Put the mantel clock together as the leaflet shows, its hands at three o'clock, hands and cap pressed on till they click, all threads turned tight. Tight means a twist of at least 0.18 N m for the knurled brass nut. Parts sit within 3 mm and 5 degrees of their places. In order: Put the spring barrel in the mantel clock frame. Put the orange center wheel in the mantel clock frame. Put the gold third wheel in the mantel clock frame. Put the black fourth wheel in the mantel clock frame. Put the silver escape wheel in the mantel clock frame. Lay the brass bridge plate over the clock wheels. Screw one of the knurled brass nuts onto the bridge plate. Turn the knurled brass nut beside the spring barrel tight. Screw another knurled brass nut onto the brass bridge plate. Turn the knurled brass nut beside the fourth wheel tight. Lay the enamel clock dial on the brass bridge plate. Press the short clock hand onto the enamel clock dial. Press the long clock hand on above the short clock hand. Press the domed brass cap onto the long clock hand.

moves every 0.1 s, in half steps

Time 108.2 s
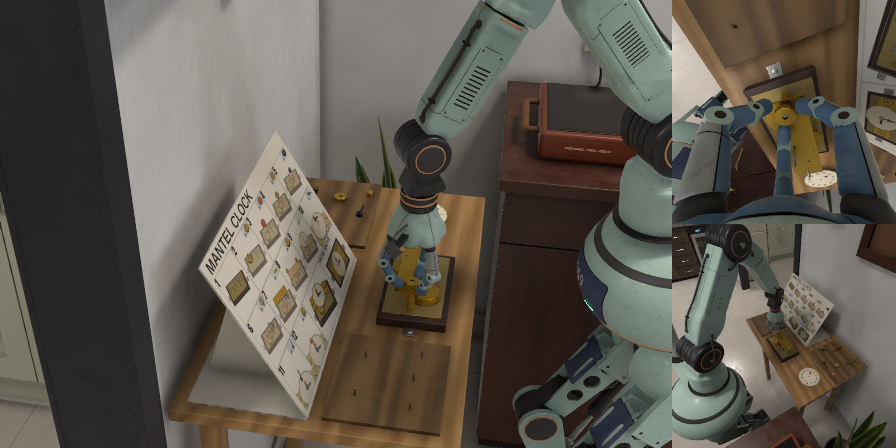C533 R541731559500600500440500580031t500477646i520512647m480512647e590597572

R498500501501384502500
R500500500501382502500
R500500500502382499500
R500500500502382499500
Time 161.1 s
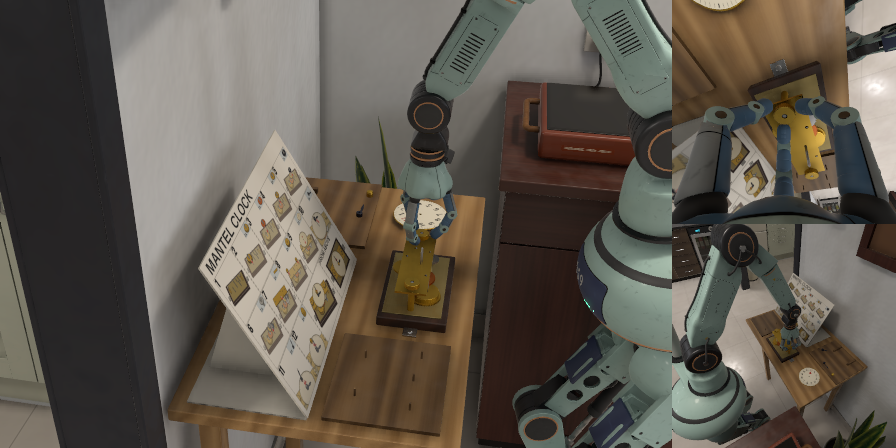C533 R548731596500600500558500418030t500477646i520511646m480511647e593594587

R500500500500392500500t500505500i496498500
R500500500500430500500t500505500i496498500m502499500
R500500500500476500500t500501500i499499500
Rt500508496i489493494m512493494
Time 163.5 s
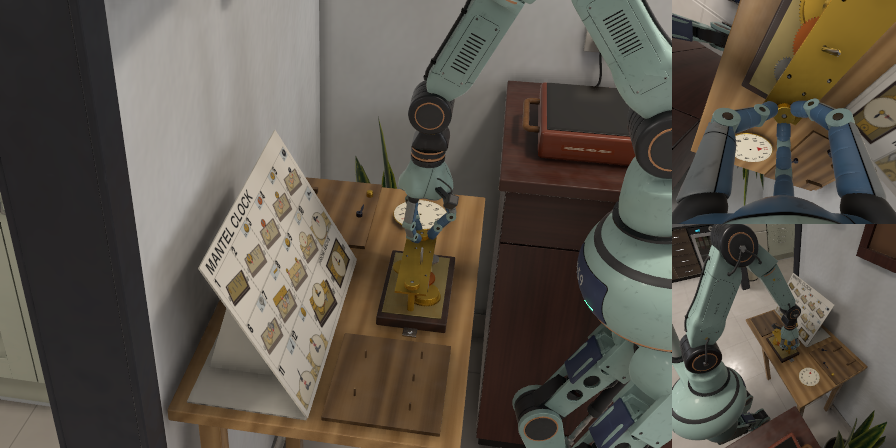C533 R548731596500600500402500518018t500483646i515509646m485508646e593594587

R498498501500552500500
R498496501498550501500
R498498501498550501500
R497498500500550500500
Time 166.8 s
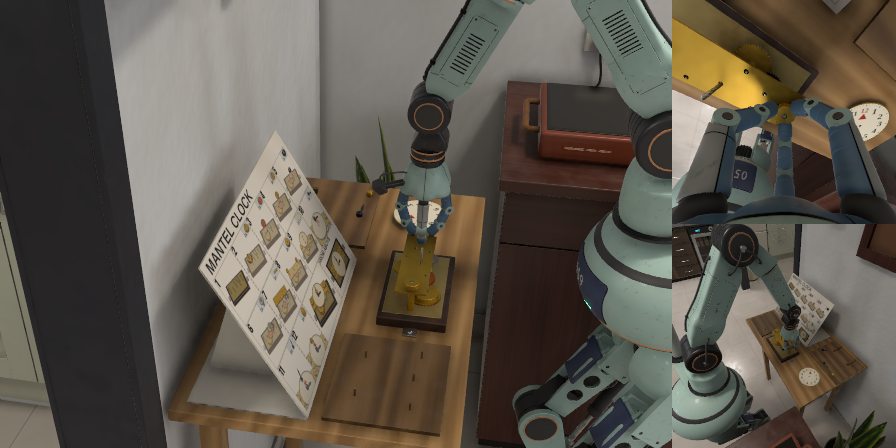C533 R548731595501600500516500599018t500483646i516508646m486509646e593594587

R500498500500506500500
R500500500500500500500
hold
Ri470491481m523479481
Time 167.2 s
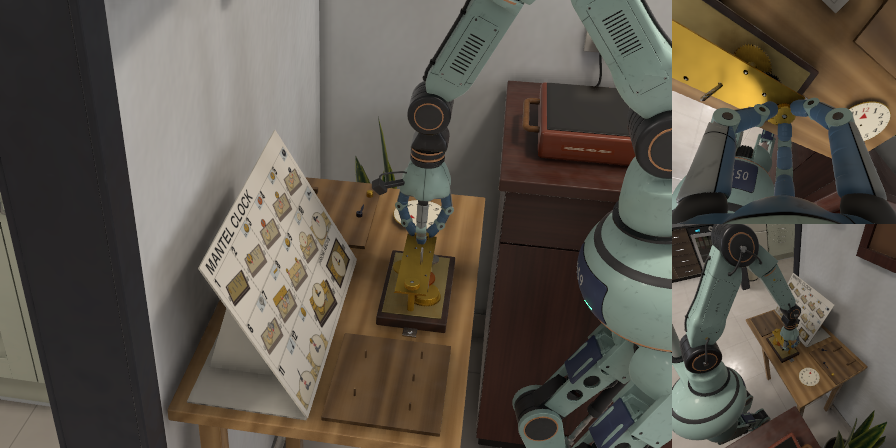C533 R548731595501600500517500599018t500483646i516508646m486509646e593594587

hold
hold
Rt500517491i476490486m520485486
R500498500t500507497i490497496m508493496
Rt500499500i501500500m499500500
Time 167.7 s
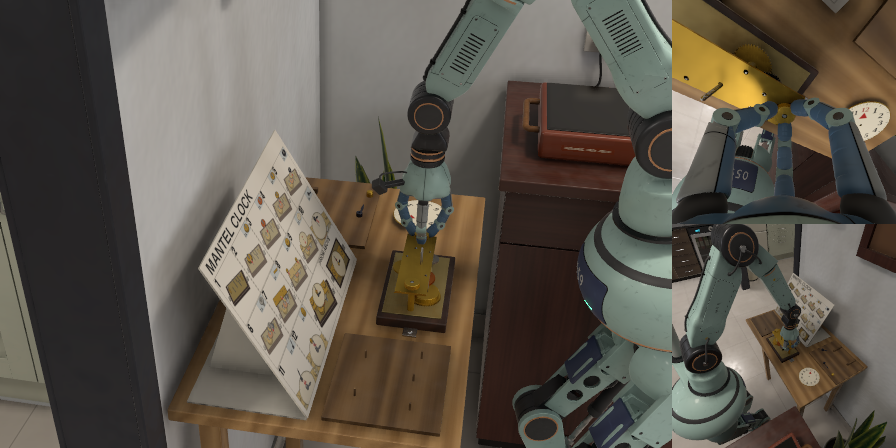C533 R548731595501600500517500599020t500483646i517508646m486509646e593594587

R500496500t500497500i502502500m497501500
R500488500t500495500i503503500m496502500
R500478500t500494500i504504500m494503500
R500460500
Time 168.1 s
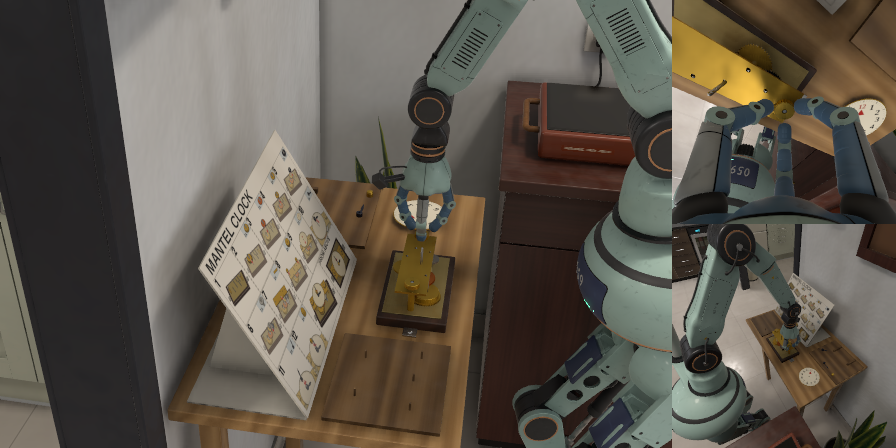C533 R548727595501600500518500598031t500477646i520511646m481512646e595593587

R500448500m496501500
R500454500
R500470500
R500486500
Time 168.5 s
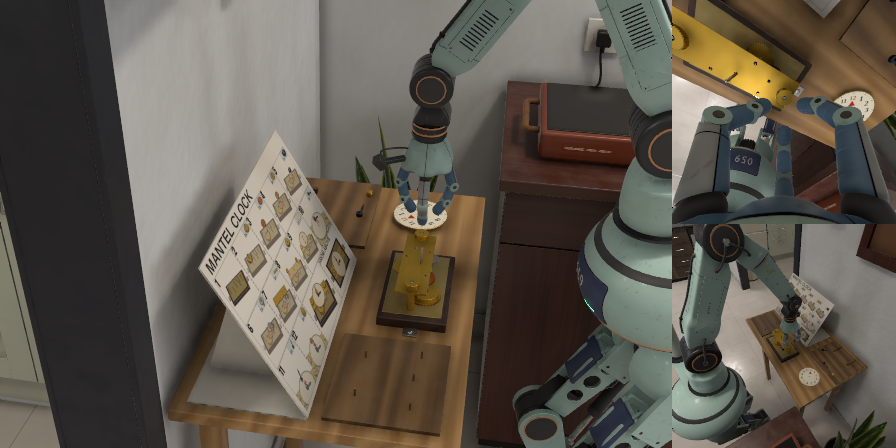C533 R548719595500600500518500598035t500475646i522513647m478512646e602589586

hold
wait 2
Rt500497501i502502501m498502501
Rt500483505i514508504m486508504
Rt500467506i531518505m469518505
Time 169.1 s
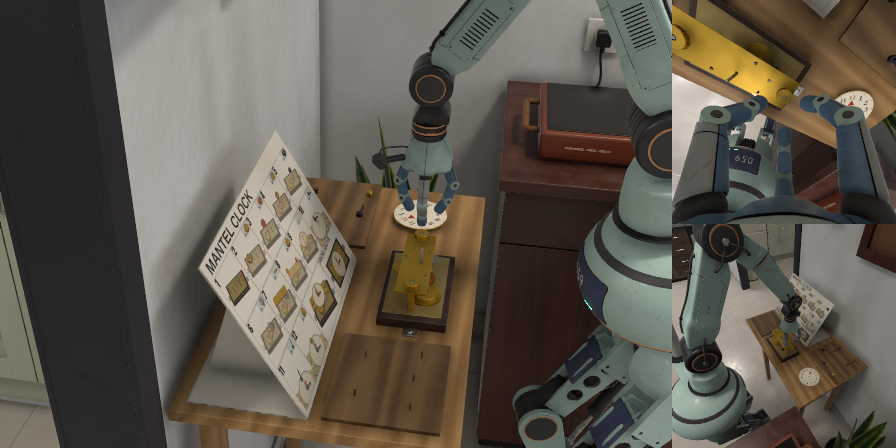C533 R548718595501600500518500598053t500465650i529517649m471517649e602589586

Rt500452500i541524500m458524500
Rt500460496i536521496m464521496
hold
Rt500490497
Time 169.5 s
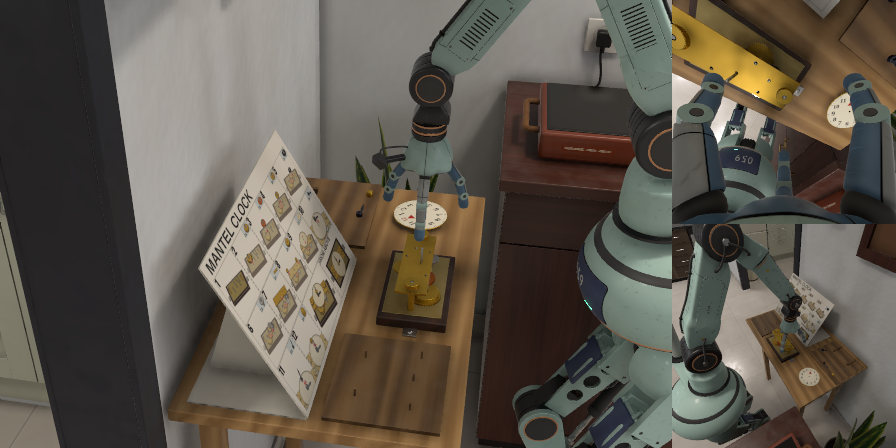C533 R548718595501600500518500598142t500420648i569540648m431540647e602589586

hold
hold
R502502511500492500500t500513500i490494500m510494500
R502504527500480500500t500513500
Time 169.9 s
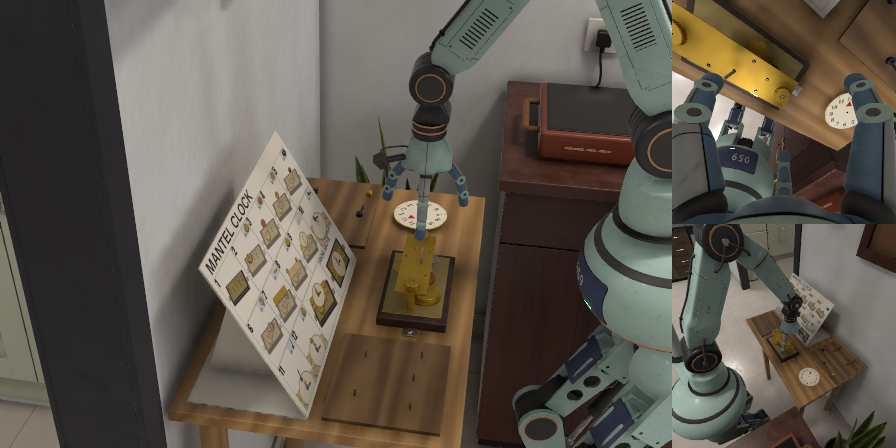C533 R548719597501600500513500599134t500425648i565538648m435538648e602589586

R505510551500464500500t500511499i492495499m509495499
R507514573500452500500t500499500i499500500m501499500
R509516587501442502500t500507501i488493502m512493502
R509516593501436502500t500499500i498499500m501499500
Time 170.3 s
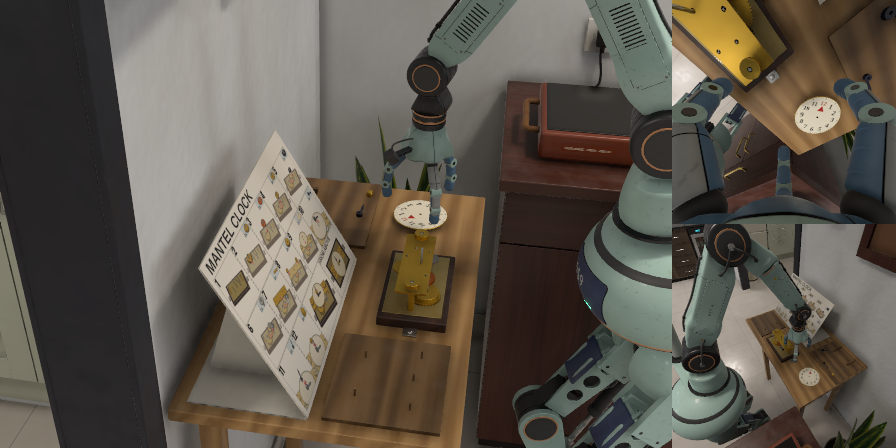C533 R550722613500600499475501597115t500433648i556533648m444532648e600590591

R509516596503432500500t500501499i500500499m500500499
R510518597503432500500t500503500i497498500m505498500
R509526590503432500500t500514501i484490500m518490500
R508534580503432500500t500500499i502501499m498502499
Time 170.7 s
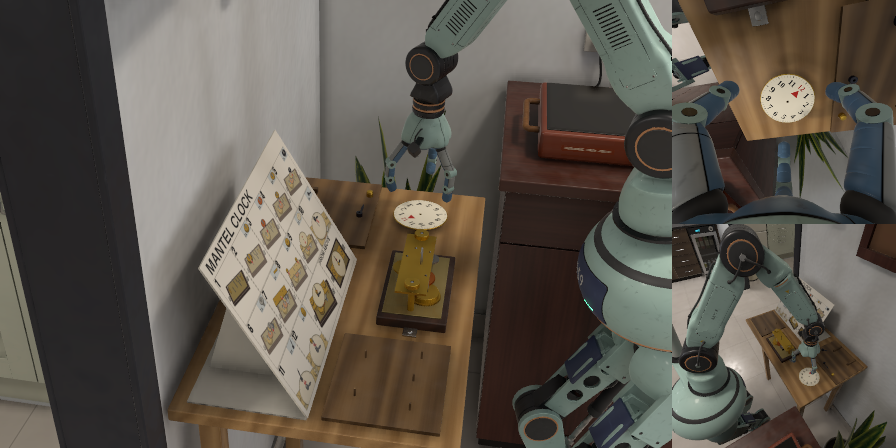C533 R552727633500600500431500572098t500440648i548528648m453527648e596594601

R506546556502446499500t500495499
R502550533503464500500m488507499
R502544517503478500500
R500530506503488500500
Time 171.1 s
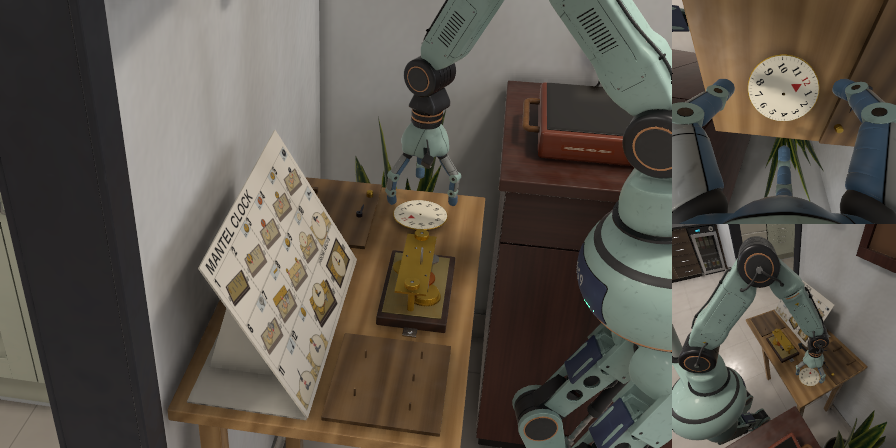C533 R552736640500600500415500553119t500432647i558534647m442534647e590601609

R500516500500494500500
hold
hold
hold
R502514499
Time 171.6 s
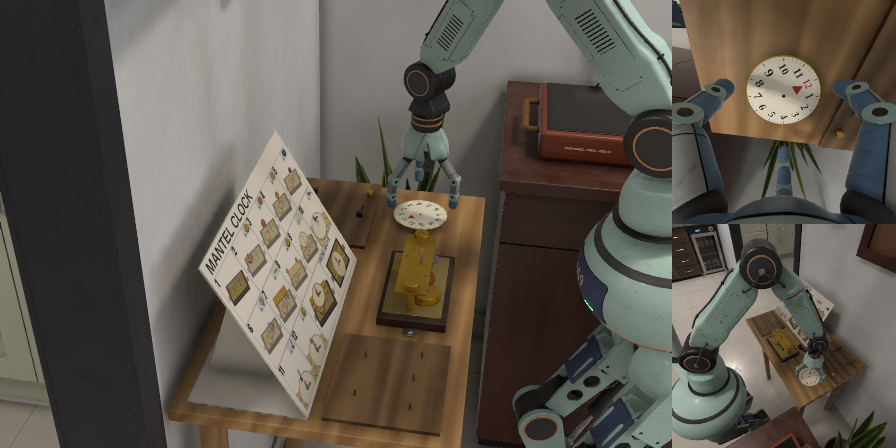C533 R552737640500600500414500551120t500432647i559534647m442534647e589602610

R500530497
R499538496500502500500
R500540497t500506500i496498500m503498500
R500536497
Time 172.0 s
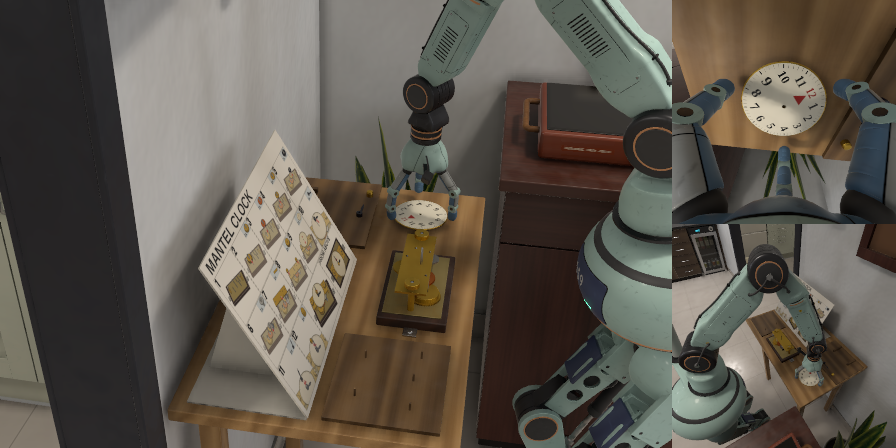C533 R552745639500600500415500552118t500433647i558533647m442534647e585606612

R502526499i496498500m503498500
R500514500i496497500m504498500
Rt500501500i496497500m504498500
Rt500501500i499500500m504498500
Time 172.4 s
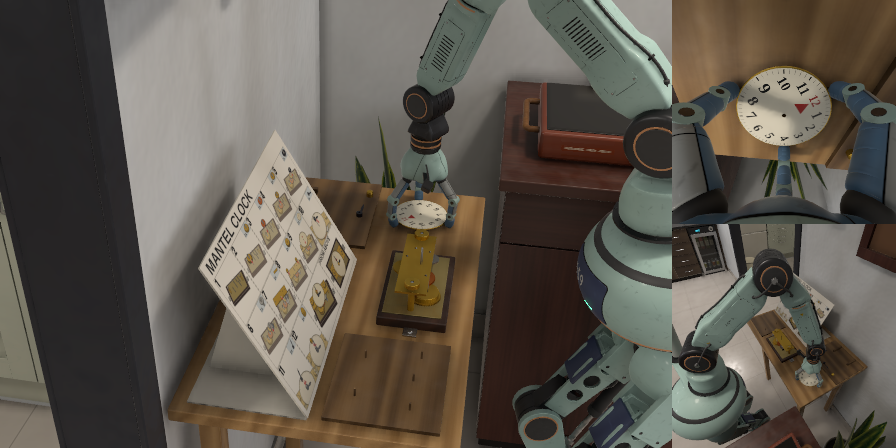C533 R552749639500600500415500552109t500438647i554531646m446532647e583609613

Rt500503500i501501500m504497500
Rt500498500m504497500
Rt500499500i499499500m501499500
Rt500504501i493496501m505497501
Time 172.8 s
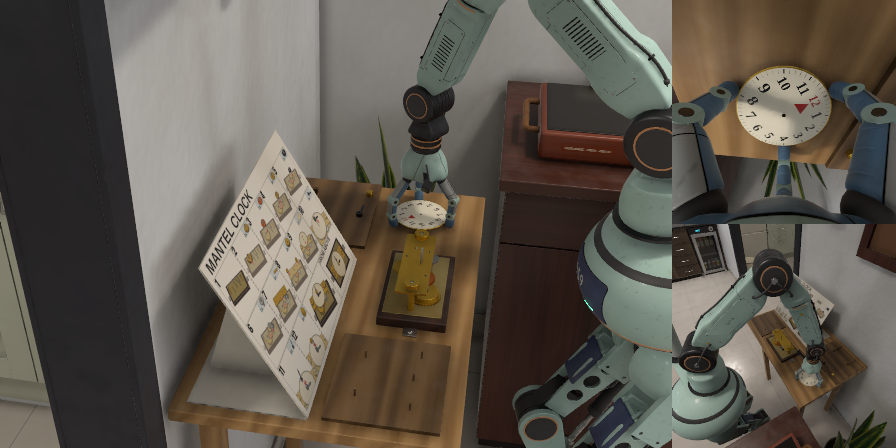C533 R552749639500600500415500552106t500438647i553531647m448530647e583609613

Rt500508501i488493501m510494501
Rt500510500i486492500m513493500
hold
R500500500i488493500m512493500
R500488500
R500468500
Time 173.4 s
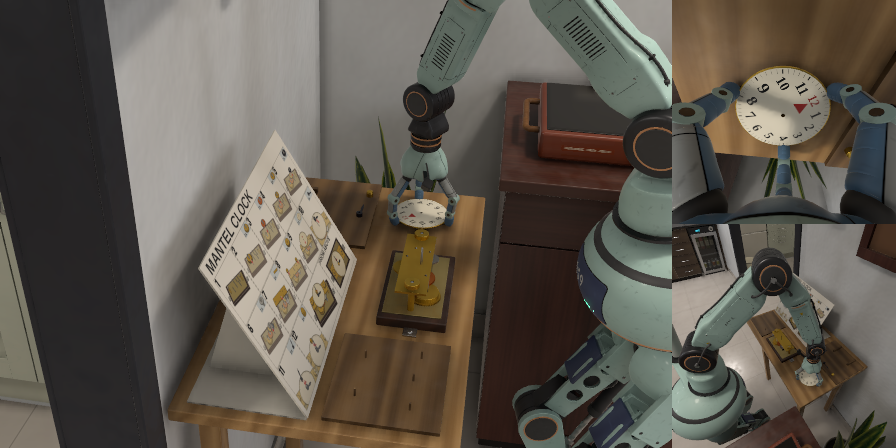C533 R552747639500600500415500552104t500439647i552530647m449529647e583608613

R500438494
R500416487
R498408473
R495414457500504500500
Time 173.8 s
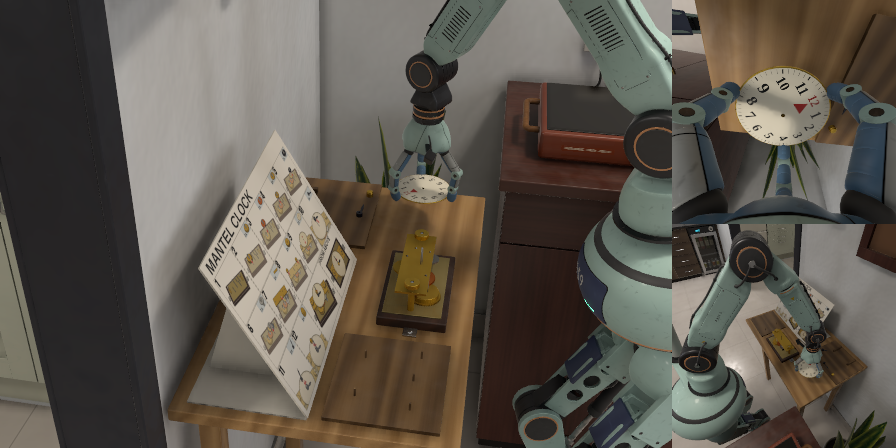C533 R552729635500600500415500552104t500439647i552530647m449529647e593598605

R494432441500518500500
R493450427499530498500
R491472413499536498500
R487486403497536500500
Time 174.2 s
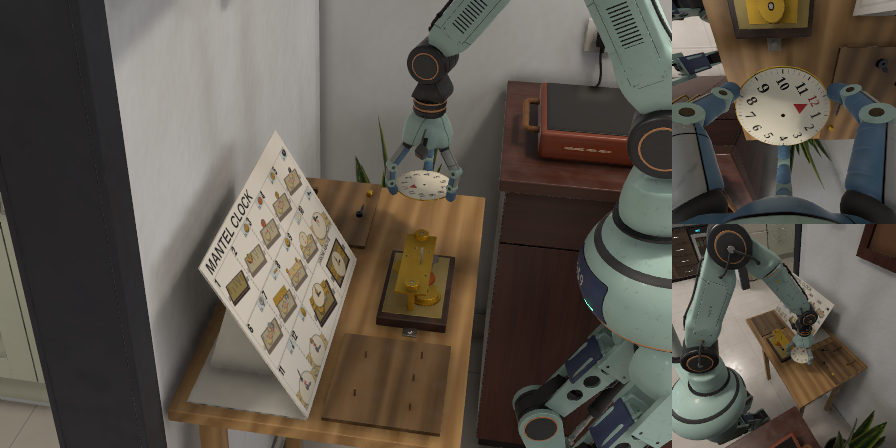C533 R550720618500600501429500570104t500439647i552530647m449529647e600591595

R488494394497536500500
R488498391497534500500
R488500391498534501500
R487502393498534501500
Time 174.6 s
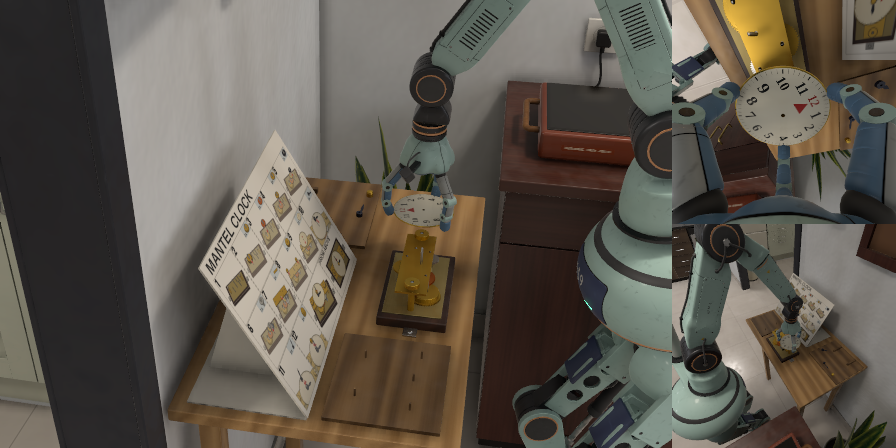C533 R548719595500600501449499586104t500439647i552530647m449529647e602589586

R489502396497532500500
R490502406497530500500
R492506433497522500500
R496510461497514500500
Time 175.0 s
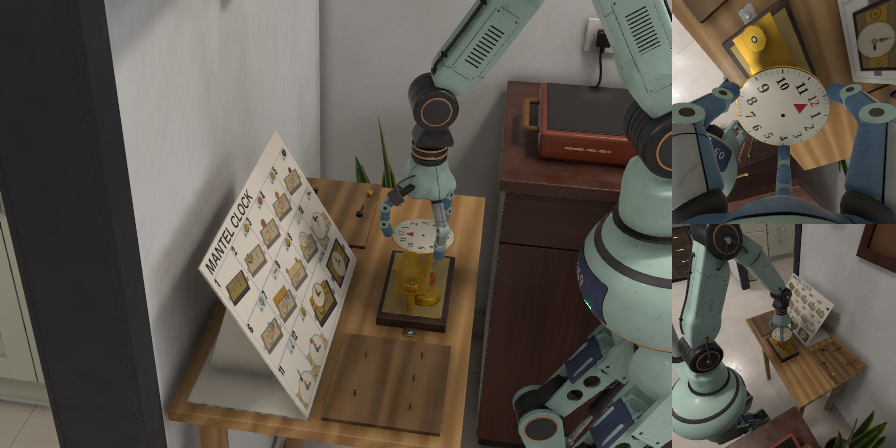C533 R546720578500600501467499594104t500439647i552530647m449529647e601589580

R497508484
hold
Ri489492500m511493500
hold
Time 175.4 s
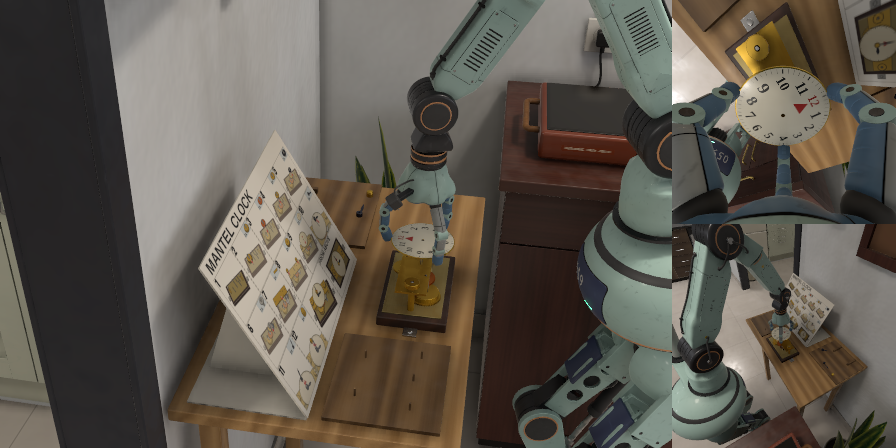C533 R546721576500600500468500595104t500439647i552530647m449529647e600590580

hold
R500502503
R500506503
R500506503
R500504500
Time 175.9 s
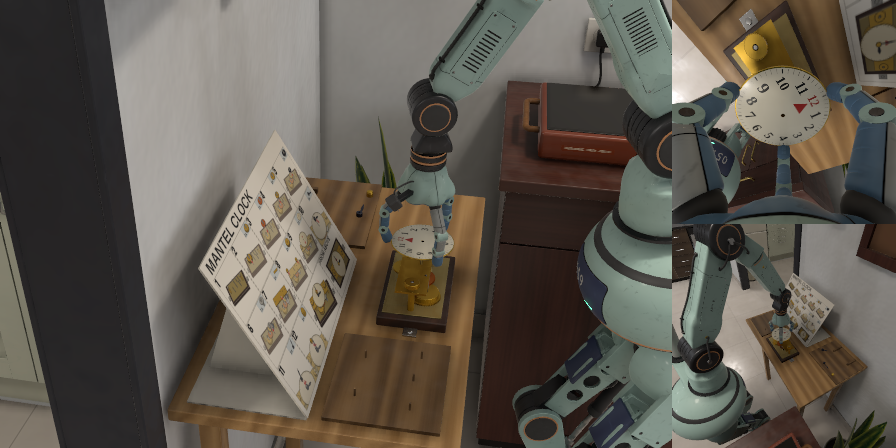C533 R546722577500600500468500595104t500439647i552530647m449529647e599590580

R500502500
R500502500
R500502500
R500502500
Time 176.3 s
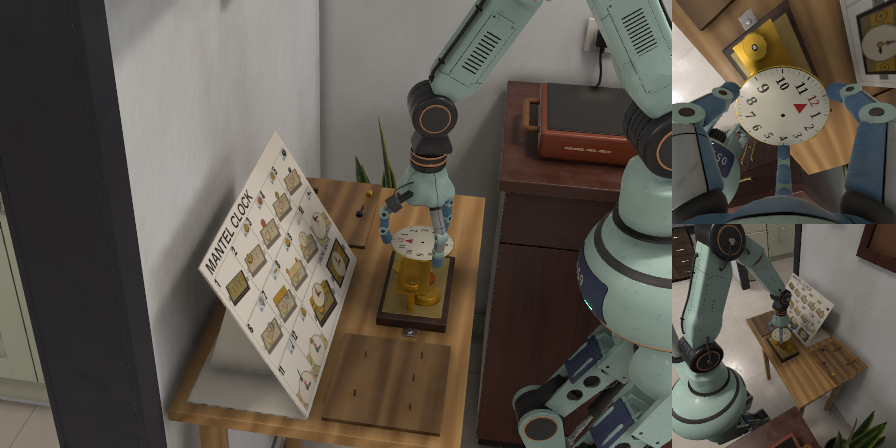C533 R546723577500600500468500595104t500439647i552530647m449529647e598591580

R500502500
R500502500
R500502500
R500502500
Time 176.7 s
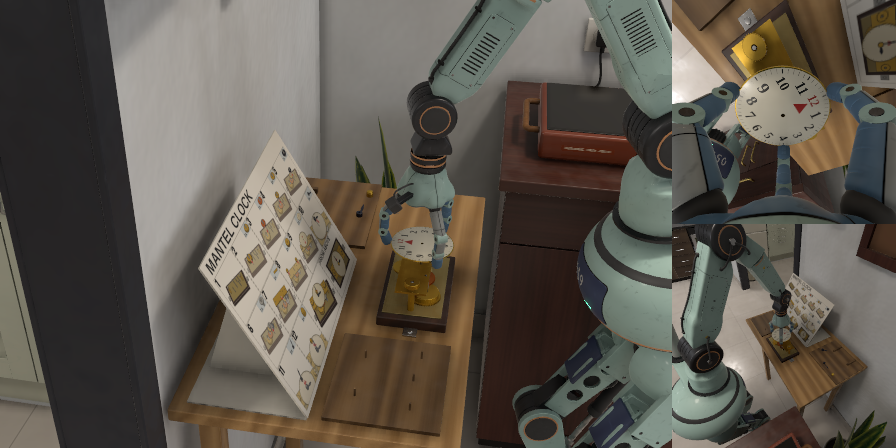C533 R546723577500600500468500595104t500439647i552530647m449529647e598591580

R500504500
R500506500
R500506500
R500506500
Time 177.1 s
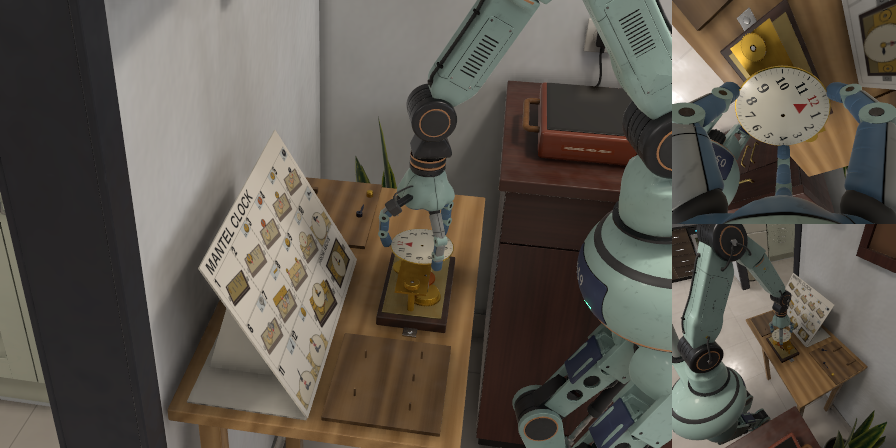C533 R546724577500600500468500595104t500438647i552530647m449529647e597591580

hold
hold
hold
R500512500
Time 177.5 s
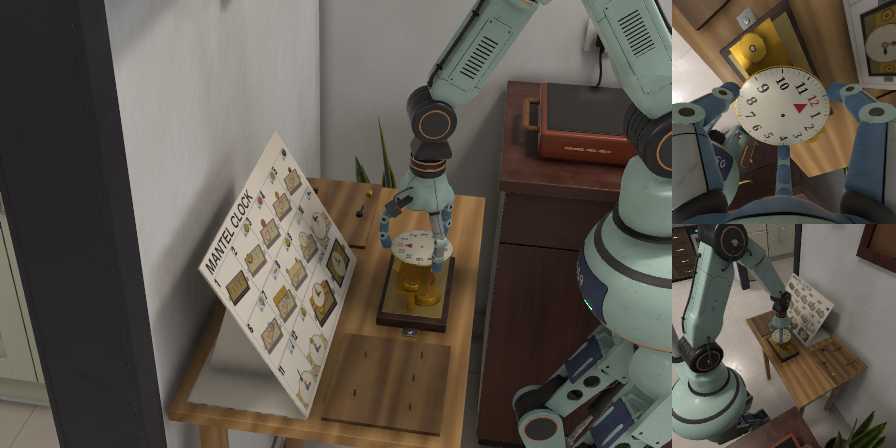C533 R546725577500600500468500595104t500438647i552530647m449529647e597592580

R500524500
R500528500
R500528500
R500516500
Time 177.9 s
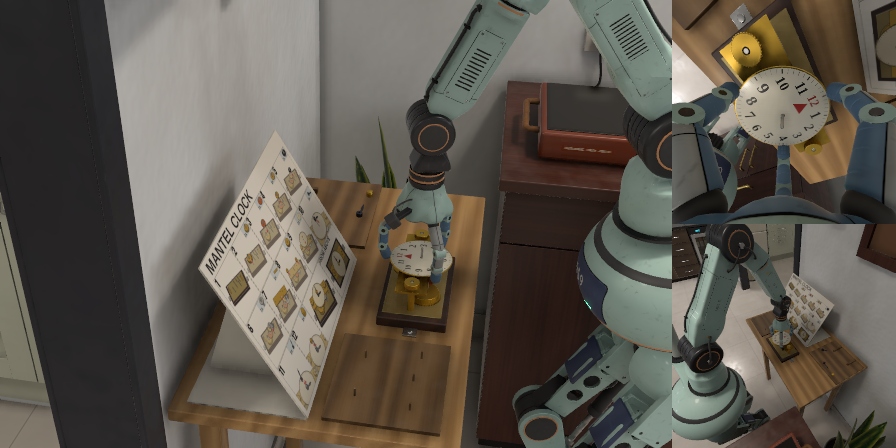C533 R546731577501600500468500595104t500438647i552530647m449529647e592594579

hold
R500500500
hold
Rt500508500i492495500m508494500
Rt500503500i497498500m503498500
R500498500t500499500i501501500m499501500
Rt500497500i503501500m497502500
Rt500495500i504502500m496503500
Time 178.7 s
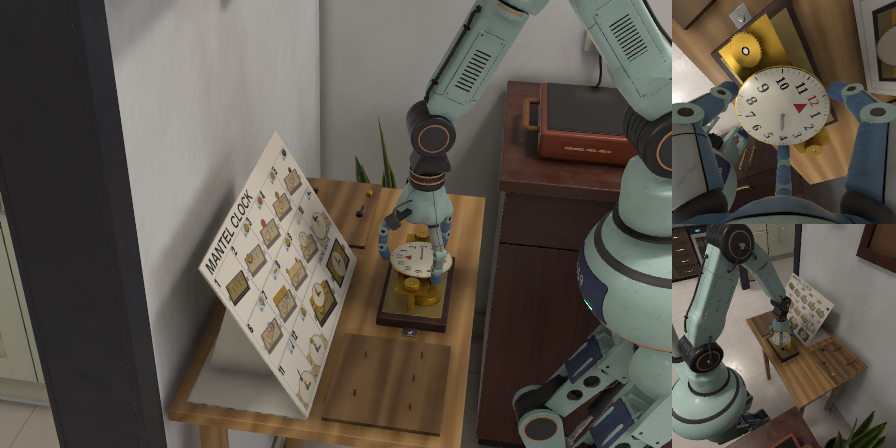C533 R546731577500600500468500595108t500436647i554531647m447530647e592595579

Rt500494500i506503500m494504500
R500496500t500497500i504503500
R500484500
R501470502t500511500i494497500m506497500
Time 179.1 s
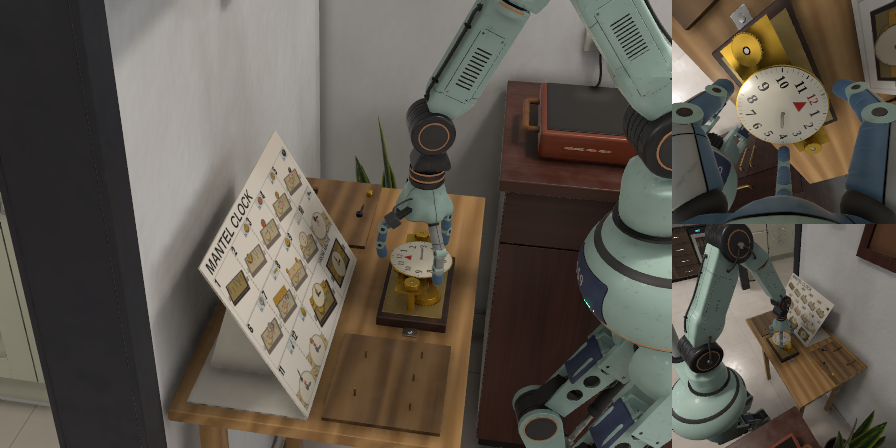C533 R546730577500600500468500595119t500432647i558533647m441534647e593594579

R500454506500496500500t500515500i490494500m510494500
R495446510500490500500t500512500i490494500m510494500
R488464523500466500500i490494500m510494500
R480490535500442500500t500502500i490494500m511494500
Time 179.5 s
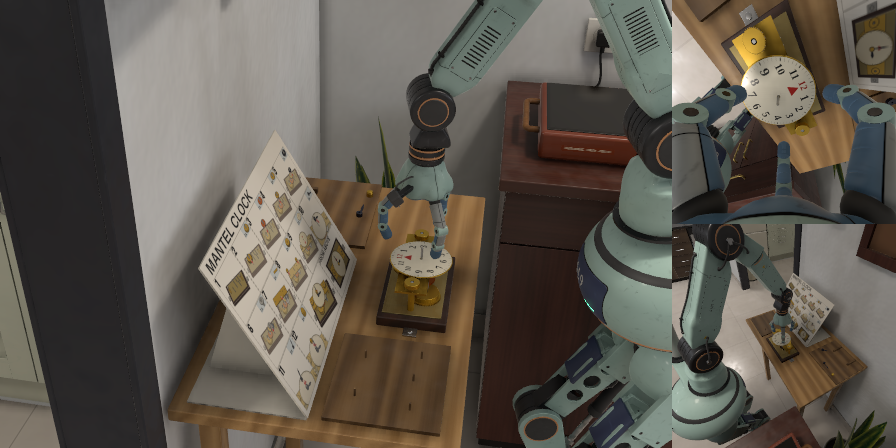C533 R545720579500600500456500590094t500446647i548527647m452527647e600590581

R478504542502434499500t500503500i490494499m511494499
R477508544503434500500t500506500i490494495m511494495
R478508542501436502500t500508500i489494490m510494490
R480506541501436502500t500511495i488494487m511494487
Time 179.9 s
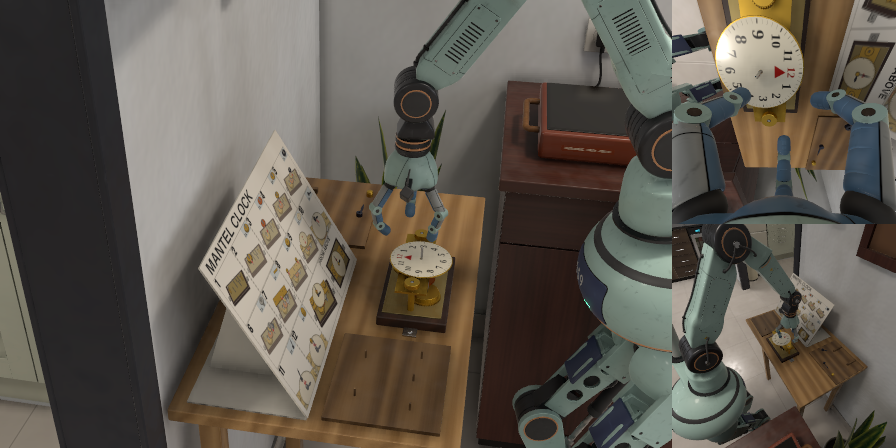C533 R540721589500600500419500559069t500452647i534519642m466519642e596592584

R480508541502434499500t500512492i490495491m510495491
R478508542502434499500t500512488i491495495m509495495
R478508542501436502500t500513490i491495499m509495499
R480508544501436502500i495497500m505497500
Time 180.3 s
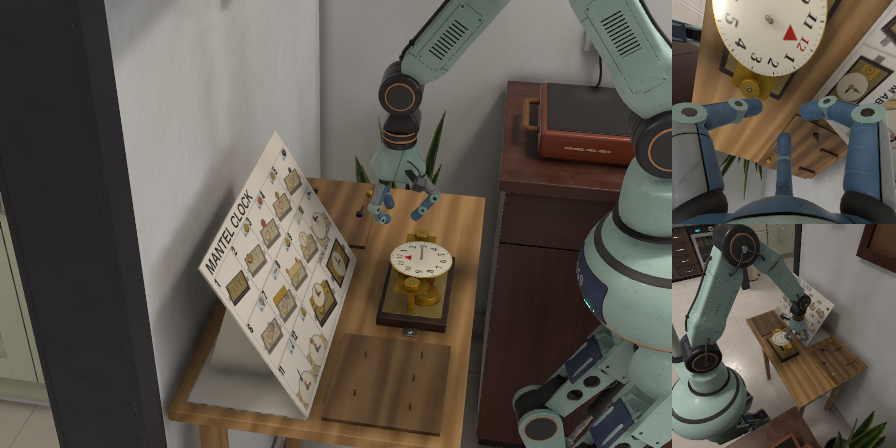C533 R535723598500600500401500513040t500468635i522513633m478513633e592595588

R478506542501436502500t500506498i496497500m504497500
R478506542501436502500t500504500
R478508542503436500500t500504500
R478508542502436499500t500505500
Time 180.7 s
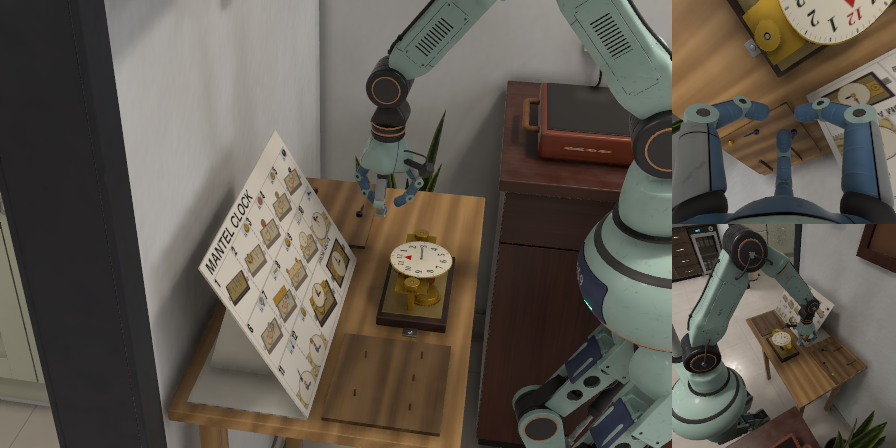C533 R531725607500600500406500466029t500475633i519510633m481510633e588598592

R474506541500432500500t500504500
R472506538501434502500
R468504533501446502500
R464504529501460502500
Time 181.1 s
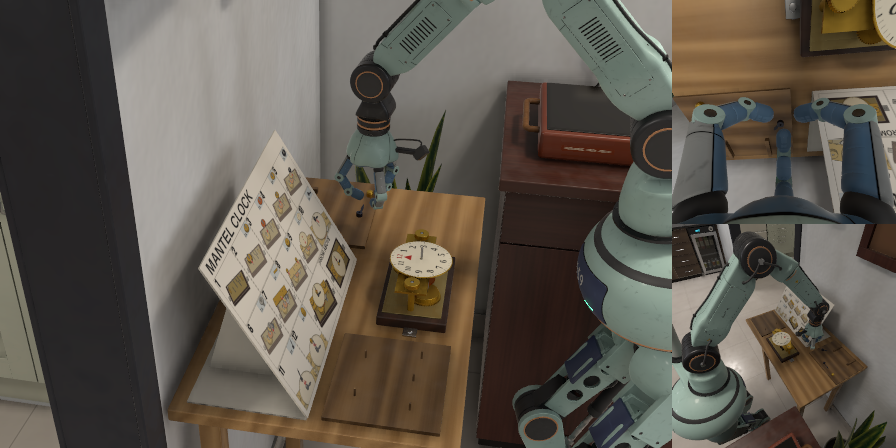C533 R524726615500600500432500427027t500479633i518510633m482510633e583602596

R460504524501478502500
R459502520
R456502514
R454504511
